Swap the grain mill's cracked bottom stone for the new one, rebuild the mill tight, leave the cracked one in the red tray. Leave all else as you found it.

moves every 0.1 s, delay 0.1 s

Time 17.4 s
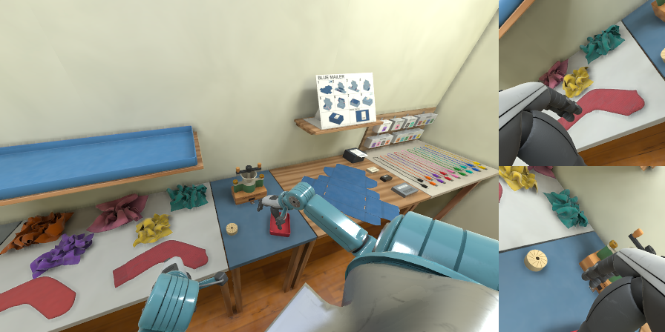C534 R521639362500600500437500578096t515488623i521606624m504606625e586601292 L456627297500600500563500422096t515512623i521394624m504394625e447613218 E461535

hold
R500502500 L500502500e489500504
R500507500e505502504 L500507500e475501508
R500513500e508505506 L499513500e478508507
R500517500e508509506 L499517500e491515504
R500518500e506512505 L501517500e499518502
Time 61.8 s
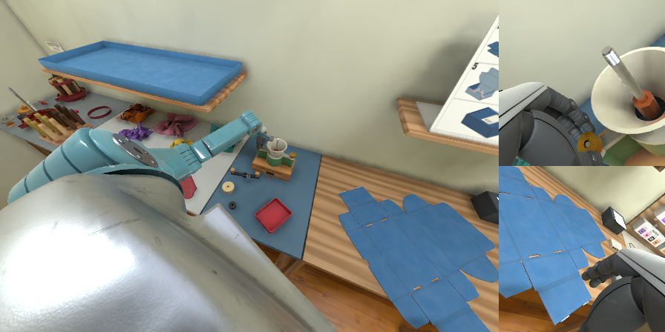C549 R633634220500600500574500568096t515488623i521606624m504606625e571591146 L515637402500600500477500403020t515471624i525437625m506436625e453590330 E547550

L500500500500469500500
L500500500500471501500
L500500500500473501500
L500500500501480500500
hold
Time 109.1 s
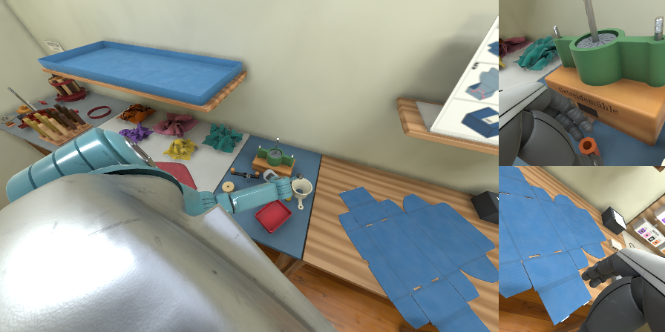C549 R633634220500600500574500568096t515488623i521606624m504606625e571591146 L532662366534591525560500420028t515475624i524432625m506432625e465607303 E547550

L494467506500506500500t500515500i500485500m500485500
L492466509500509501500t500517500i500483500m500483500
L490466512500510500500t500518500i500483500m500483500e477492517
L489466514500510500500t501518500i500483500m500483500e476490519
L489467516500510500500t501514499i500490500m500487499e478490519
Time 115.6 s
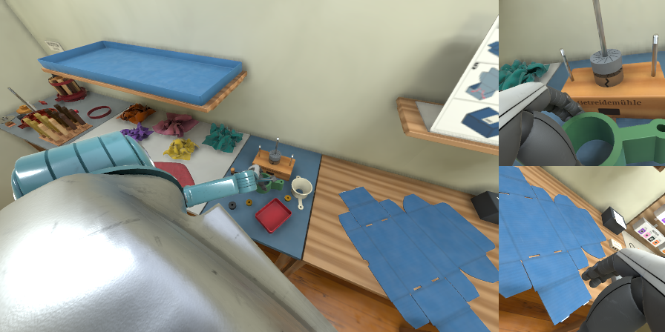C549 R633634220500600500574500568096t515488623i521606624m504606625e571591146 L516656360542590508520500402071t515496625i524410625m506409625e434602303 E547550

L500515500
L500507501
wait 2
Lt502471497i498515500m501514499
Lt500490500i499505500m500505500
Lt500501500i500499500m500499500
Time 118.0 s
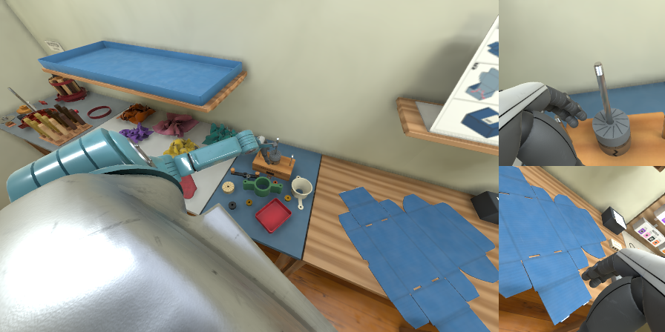C549 R633634220500600500574500568096t515488623i521606624m504606625e571591146 L525636389542591500500500400069t515494625i523411626m506410625e441591326 E547550

L527513521500505500500m500498500
L519521509501503500500t500501500i500501500m500503500
L509522501501502500500t500498500m500505500
L503518499
L500510500t500498500i500503500m500505500
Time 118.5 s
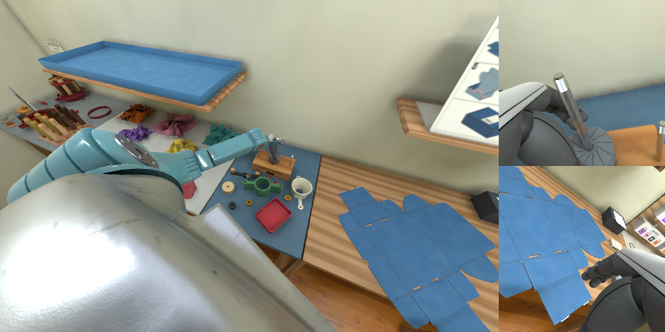C549 R633634220500600500574500568096t515488623i521606624m504606625e571591146 L533644394542591498494500400066t515494625i523412626m506414625e452592328 E547550

L500504500i500503500m500505500
Li500503500m500505500
Lt500498500i500504500m500505500
Lm500505500
Li500504500m500505500
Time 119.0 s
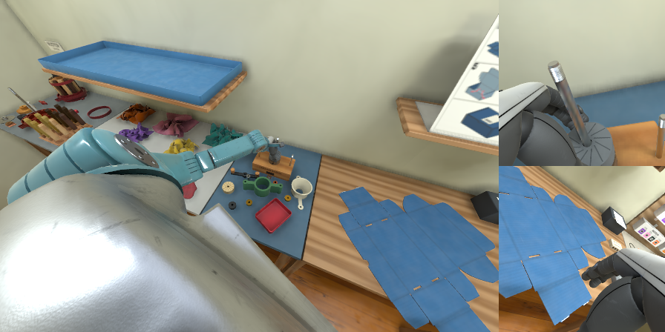C549 R633634220500600500574500568096t515488623i521606624m504606625e571591146 L533645395542591498494500400057t515492625i523417626m506421626e453592328 E547550

Lt500498500i500504500m500500499
Lt500498500i500504500m500499500
Lt500497500i500505500m500499500
Lt500497499i500502499
Lt500497500i500500499
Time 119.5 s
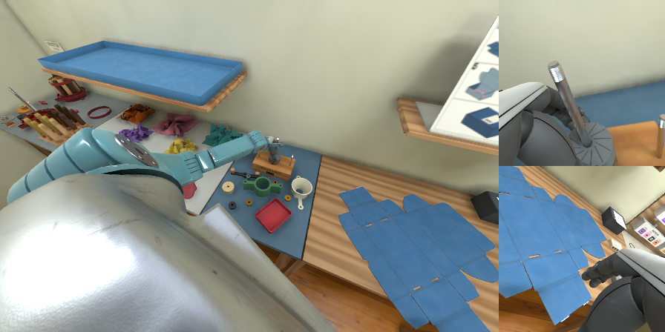C549 R633634220500600500574500568096t515488623i521606624m504606625e571591146 L533645394542591498494500400052t515488625i523422626m506421625e453592328 E547550

Lt500500499
Lt500493499i500505500m500504499
Lt501485498i500510499m500508498
Lt501479497i499512499m500511497
L500497500
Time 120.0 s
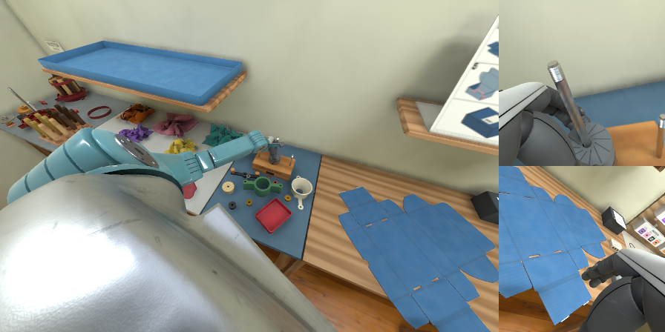C549 R633634220500600500574500568096t515488623i521606624m504606625e571591146 L533645394542591498494500400048t515486624i524423625m507423625e453592328 E547550

L500491499t502478497i499512499m499511498e496496505
L500481500i499512498
L500470500
L500463500
L500460500
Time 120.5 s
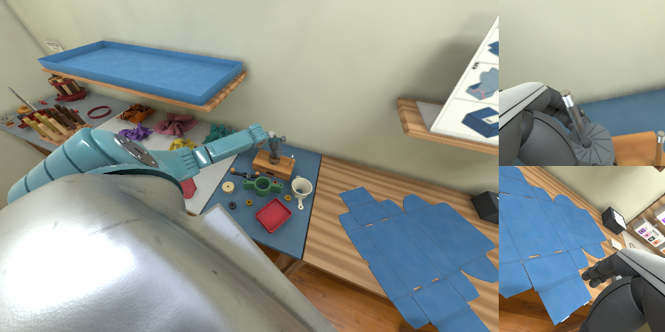C549 R633634220500600500574500568096t515488623i521606624m504606625e571591146 L533634394542591498494500400048t515486624i524423625m506423626e450589331 E547550

L500458500
L500458500
L500458500
L499458500499500500500
L496462501e496485511
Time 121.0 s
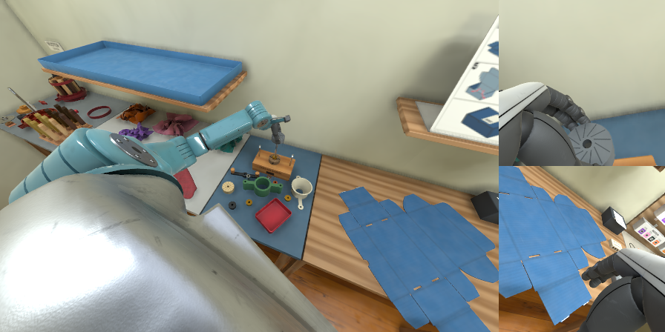C549 R633634220500600500574500568096t515488623i521606624m504606625e571591146 L533612394542591498494500400048t515486624i524423625m506423626e448583336 E547550

L488471503500498500500e490486508
L477487507500496500500
L465506511500495500500
L459521513500494500500
L458531512500493500500
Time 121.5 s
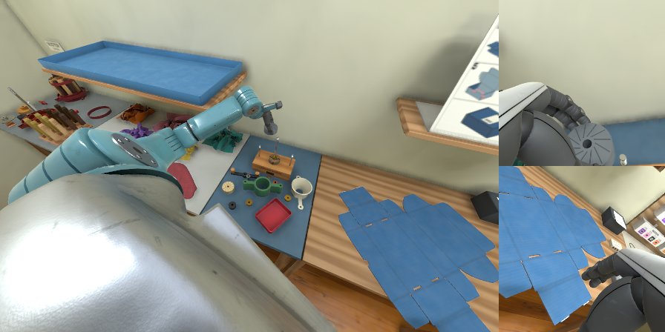C549 R633634220500600500574500568096t515488623i521606624m504606625e571591146 L520609399542591500501500400048t515486624i524423625m506423626e438579336 E547550

L462536511500492500500
L466540510500492500500
L469544509500493500500
L473547508500493500500
L477549507500493500500
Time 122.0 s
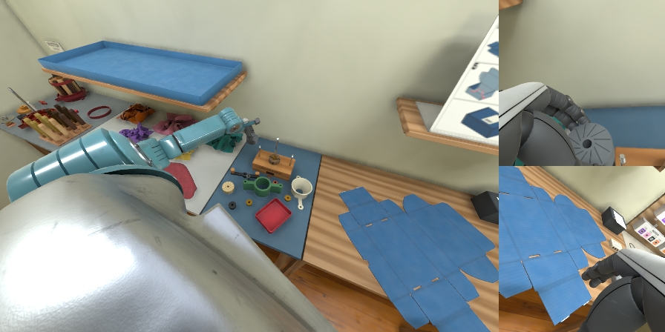C549 R633634220500600500574500568096t515488623i521606624m504606625e571591146 L502631404542590506515499401048t515486624i524423625m506423626e430584328 E547550

L482550505500493501500e508516489
L487552503500493501500e514518489
L491553502501492500500e521520489
L495549501501493500500
L498540500500496500500
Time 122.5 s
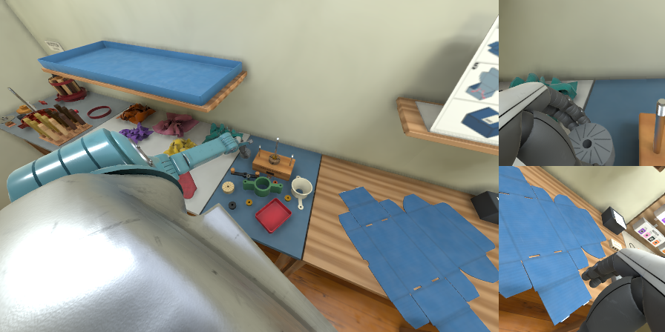C549 R633634220500600500574500568096t515488623i521606624m504606625e571591146 L495658407541591511527500404048t515486624i524423625m506423626e439593323 E547550

L500529499500498500500
L501519500
L501511500
L500504500
hold
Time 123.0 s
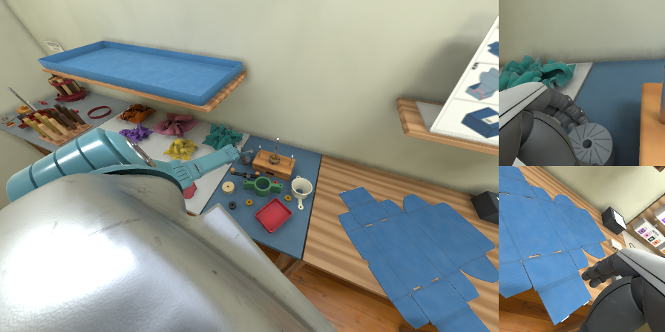C549 R633634220500600500574500568096t515488623i521606624m504606625e571591146 L496668406541590512529500404048t515486624i524423625m506423626e445596322 E547550

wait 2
Lt501483498i499509499m500508498
Lt500494500i500503500m500503500
Lt500501500i500499500m500499500
L500499500
L500493500t500501500i500499500m500499500
L501484501t500501500i500498500m500498500
L505473499500503500500t500504500i500495500m500494500
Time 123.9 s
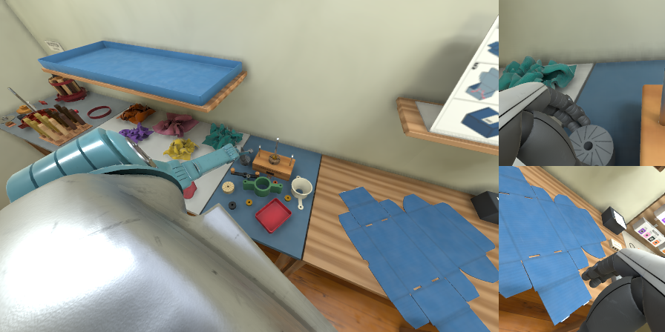C549 R633634220500600500574500568096t515488623i521606624m504606625e571591146 L496665406541591512529500404053t515489625i524421626m506421626e443595322 E547550

L512466496500506500500t500509500i500490500m500489500
L525466491500509500500t500509500i500489500m500489500
L538470487500511500500
L546476485500512500500
L549480485500512500500e515497510
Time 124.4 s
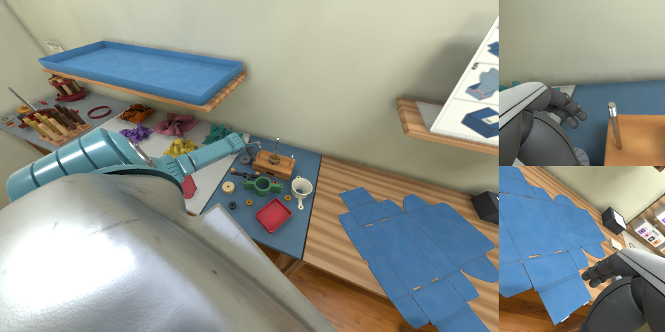C549 R633634220500600500574500568096t515488623i521606624m504606625e571591146 L510649401542591506513500401075t515499625i524409626m506409626e441592324 E547550

L551487485499512500500
L549493486499512500500
L539505490500509500500t500499500
L526515494500506500500t500498500i500502500m500502500
L513519497t500496500i500504500m500505500
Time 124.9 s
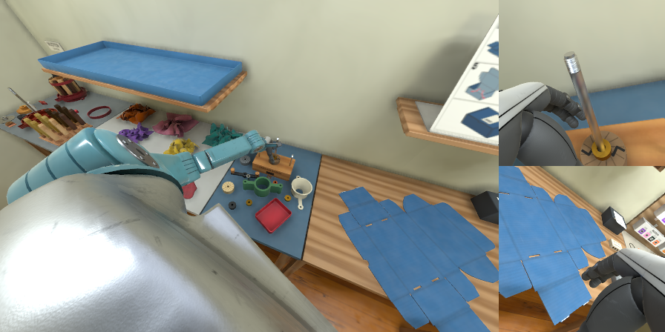C549 R633634220500600500574500568096t515488623i521606624m504606625e571591146 L532648395542591498495500400074t515498625i524409626m506409626e453593327 E547550

L504517499500501499500t500496500i500504500
L501510500t500496500i500504500m500505500
L500504500t500496500i500504500m500505500
Lt500496500i500504500m500505500
Lt500496500i500505500m500505500
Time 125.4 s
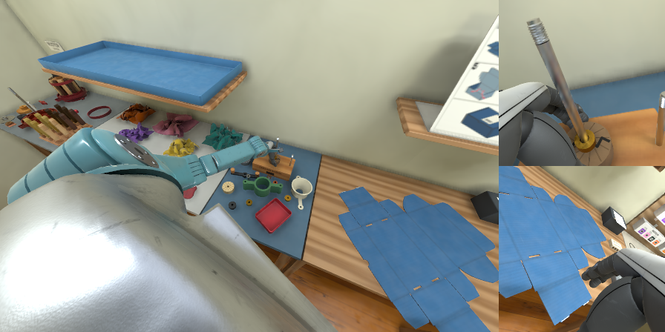C549 R633634220500600500574500568096t515488623i521606624m504606625e571591146 L533653394542591497494500400061t515492625i524416626m506417626e455594326 E547550

Lt500496500i500505500m500505500
Lt500496500i500505500m500506500
Lt500496500i500505500m500501500
Lt500496500i500501500
Lt500500499m500502499
Lt500493499i500504499m500506498
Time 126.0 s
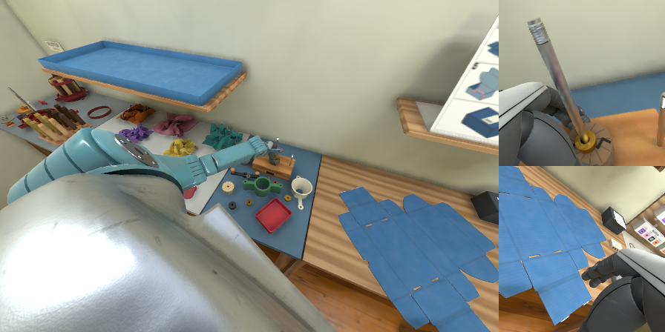C549 R633634220500600500574500568096t515488623i521606624m504606625e571591146 L533653394542591497495500400050t515487624i524421625m506422625e455594326 E547550

Lt501485498i499509499m500510498
Lt501479497i499512498m500512497
L499500500
Lt501479496i499512498m500512497
hold
L500496500
L500490500t501479497
L500482500
L500476500
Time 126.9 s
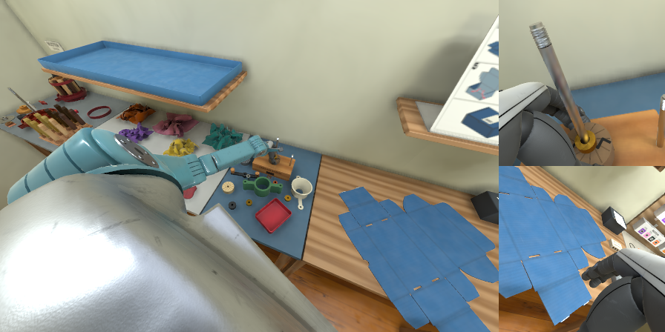C549 R633634220500600500574500568096t515488623i521606624m504606625e571591146 L533650394542591497495500400048t515486624i524422625m507423625e454594327 E547550

L500472499
L500471499
L500471500
L500470500
L500470500e493490509
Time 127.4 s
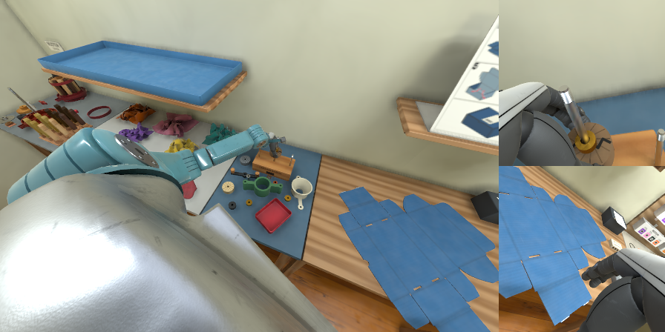C549 R633634220500600500574500568096t515488623i521606624m504606625e571591146 L533636394542591497495500400048t515486624i524423625m507423625e450591329 E547550

L500471499
L500472499
L500471500
L500471500
L500470500t502478496m499517496
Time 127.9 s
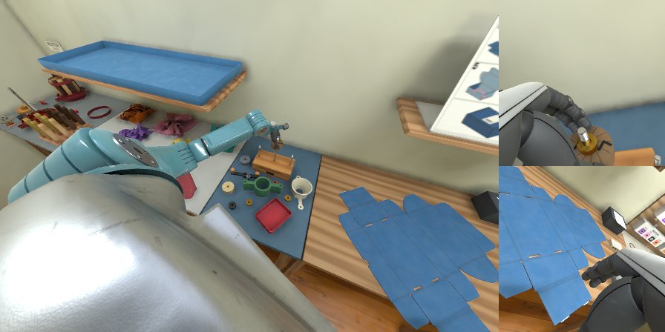C549 R633634220500600500574500568096t515488623i521606624m504606625e571591146 L533621394542591498495500400045t515484624i524427625m507422626e448586333 E547550

L500471500
L500470500
L500473494500501501500
L499478486500502501500
L498490475500503500500
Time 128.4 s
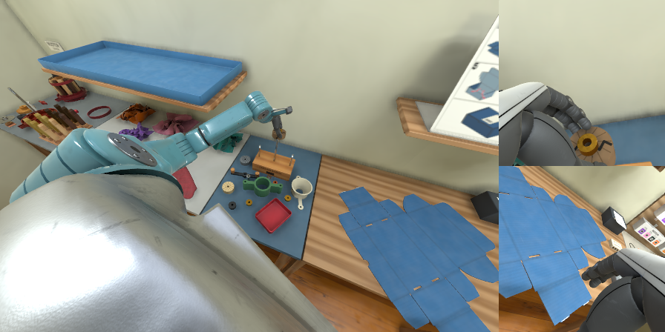C549 R633634220500600500574500568096t515488623i521606624m504606625e571591146 L533607393542591497494500400045t516485625i523427625m506422626e448582336 E547550

L497508463500503500500
L498523456500504500500t500478495i500507499e480511485
L498530454499505500500
L497532455499505500500
L497534455500505500500
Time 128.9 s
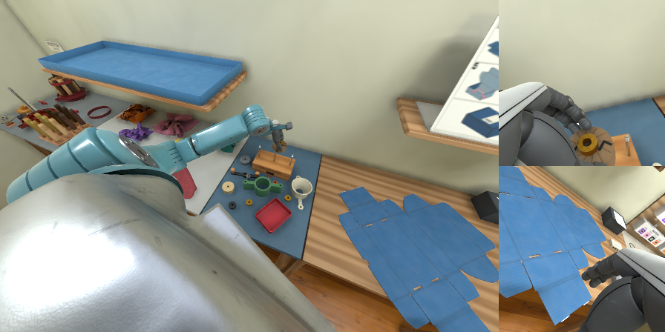C549 R633634220500600500574500568096t515488623i521606624m504606625e571591146 L532615372542591494487500401045t516485624i524427625m506422626e438588329 E547550

L497535456500505500500
L498536457499505500500t499478496
L498536458499505500500
L498537459500504500500e490512475
L497538459500505500500e491511475
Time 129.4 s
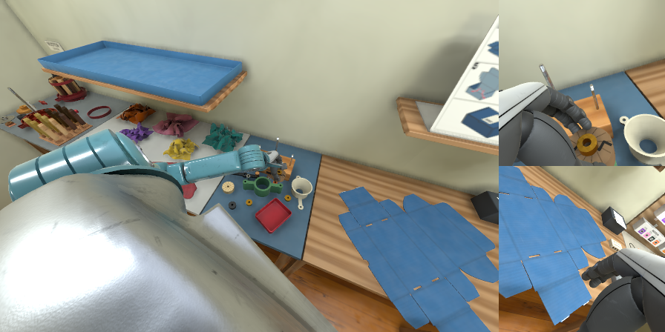C549 R633634220500600500574500568096t515488623i521606624m504606625e571591146 L530634350541591491478500402045t516485624i524427625m506422626e432595315 E547550

L497539460500505500500e493511474
L498541462500505500500e495512473
L498542465500504500500e498511474
L498541471500504500500e500509477
L498536481e503507483
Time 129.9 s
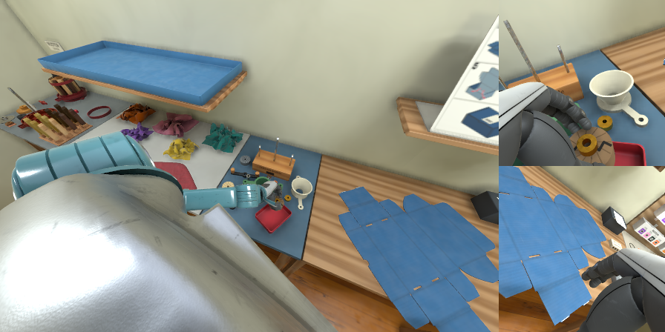C549 R633634220500600500574500568096t515488623i521606624m504606625e571591146 L529655330540591488470500404045t515485624i524427625m506422626e430601302 E547550

L499529491
L500520497499501500500
L500511499
L498509499
hold
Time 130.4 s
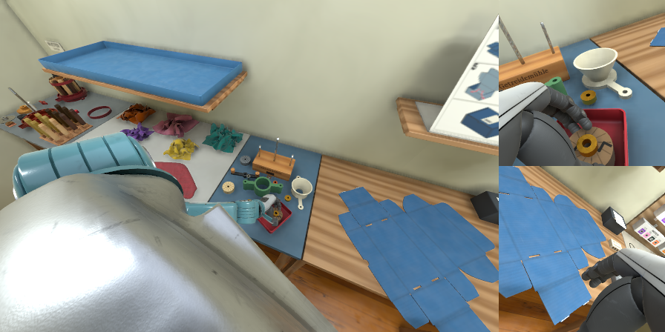C549 R633634220500600500574500568096t515488623i521606624m504606625e571591147 L529665327541590487468501405045t515486624i524428624m506423626e431603299 E547550

hold
L499506499t501483497m500510497
L500503499t500494500i500502500m500504500
L500501499t500501500i500499500m500499500
L500500499t500501500m500499500
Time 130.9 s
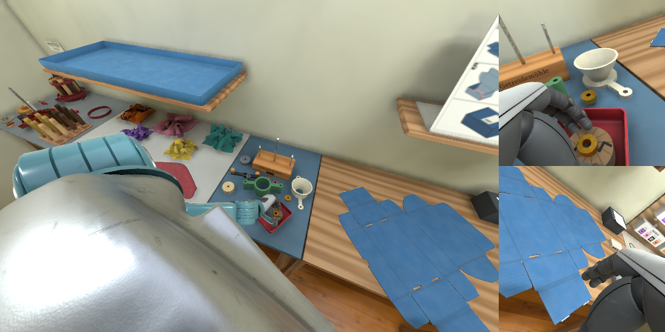C549 R633634220500600500574500568096t515488623i521606624m504606625e571591146 L529665326541590487468501405046t515487624i524428624m506422626e431603299 E547550

L500500500499500501500t500501500i500497500m500499500
L500499500i500498500
L499489501500499501500t500503500i500495501m500497500
L496478502500498500500t500508500i500486501m500490499
L486469509500495500500t500511500i500483501m500486499
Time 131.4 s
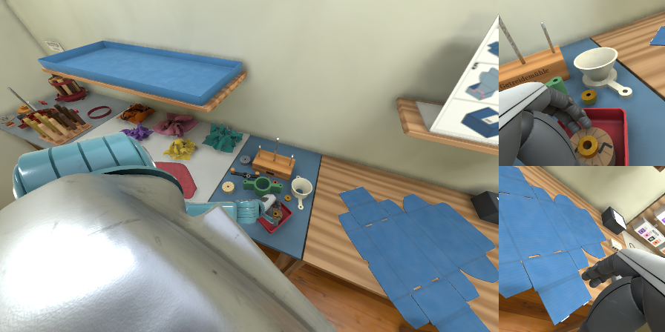C549 R633634220500600500574500568096t515488623i521606624m504606625e571591146 L528661326540591487469500405053t515489625i524423625m506419626e429602299 E547550

L474466516500492500500t500508500m500491499
L463472522500491500500i499495500e469478511
L456482526500491500500t500501500e466473511
L453490529500490500500e467471508
L452495530500490500500
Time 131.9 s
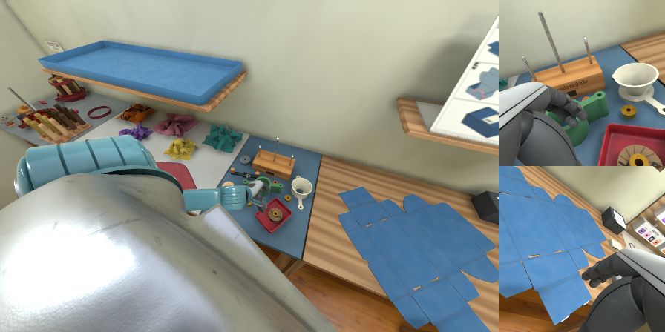C549 R633634220500600500574500568096t515488623i521606624m504606625e571591146 L511648337542591493483500401075t515499625i524409626m506408625e414590304 E547550

L451500529500490500500i500499500
L451504529500490501500
L452507529500491501500
L453510529500491500500e484481496
L455516527501490500500e490489494
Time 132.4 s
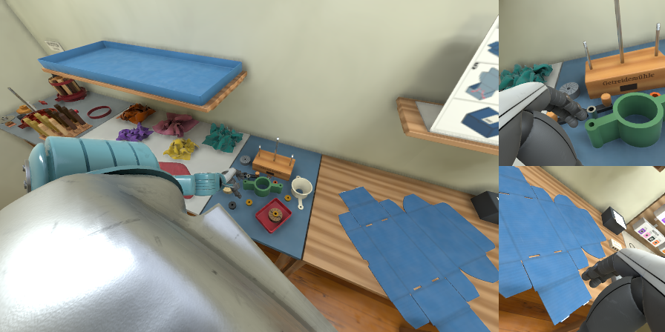C549 R633634220500600500574500568096t515488623i521606624m504606625e571591146 L486649353542591500500499400076t515499625i524408626m506408625e402577303 E547550

L460521524501491500500e496499492
L474524515500494500500
L488522507500497501500
L498513502
L500505500
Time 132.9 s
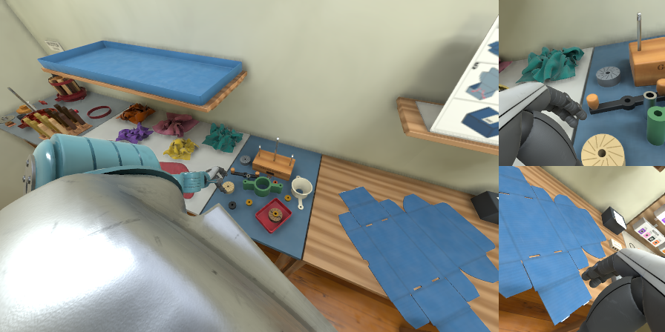C549 R633634220500600500574500568096t515488623i521606624m504606625e571591146 L472660362542591505511500401076t515499625i524408626m506408625e402579300 E547550

hold
hold
L503508500
L506515500500499499500t500498500i500502500m500503500
L508518500t500496500i500504500m500505500
